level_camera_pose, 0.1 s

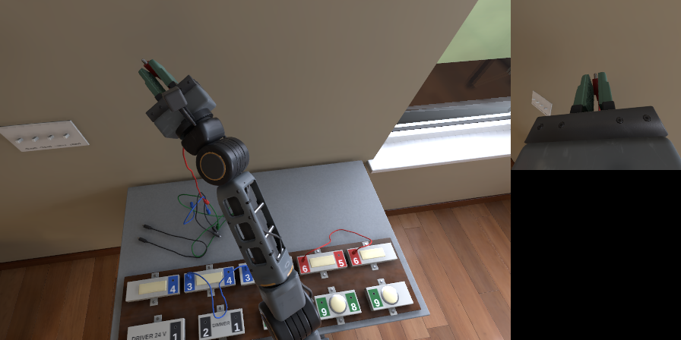R -165 302 390, -63 -41 66, 77 -45 46, 11. Base. Camera 1003, 2 84 55, 100 -2 0
R459576348437459566577455546011 B500500500

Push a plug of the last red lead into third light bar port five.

R460574348438457566578455544000
